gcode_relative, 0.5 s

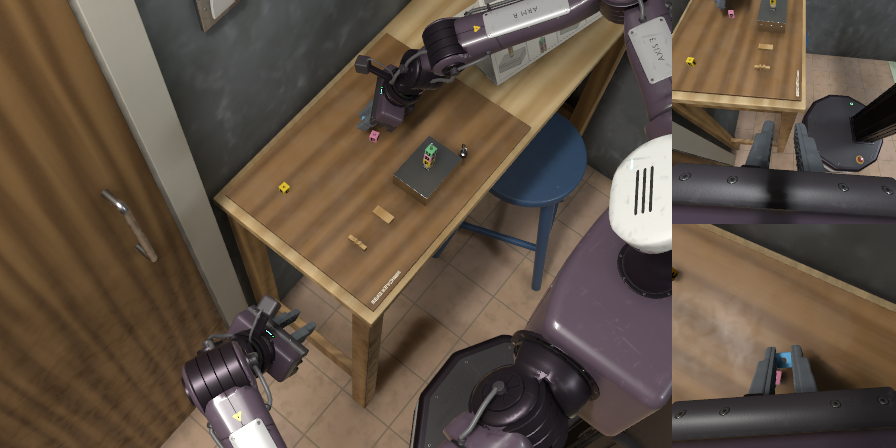R 616 -149 50, 40 24 -88, 51 -86 0, 16. L 413 268 171, 0 -71 -70, -100 1 0, 22. Base. Camera 110 508 1361, 28 -31 -91, -77 -64 -2

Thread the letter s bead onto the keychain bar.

T1 G91 G1 X-82.2 Y-0.2 Z67.1 A-0.3 B0.3 C-15.2 S11.6
T2 G91 G1 X-0.2 Y-0.3 Z0.1
